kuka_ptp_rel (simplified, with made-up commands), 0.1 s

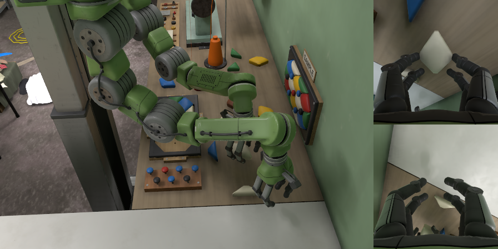R joints 23 -6 54 61 134 128 -98, 503 -377 869, 10 -3 -99, -87 -49 -7, 34, tips 18 -25 147, 18 25 147, -18 25 147, -18 -25 147. L joints -47 22 16 68 137 123 47, 444 -186 844, 8 -8 -99, 73 68 0, 61, tips 18 38 147, 18 -39 147, -18 -33 146, -18 33 146. Torso joints 728. Base. Camera 301 -971 1704, -4 73 -68, 100 0 -6

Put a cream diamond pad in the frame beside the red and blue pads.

R: GRIP(35.0)
L: PTP_REL {A1 0.02, A2 -5.62, A3 3.89, A4 4.42, A5 -3.30, A6 5.13, A7 -6.56}
L: GRIP(45.3)
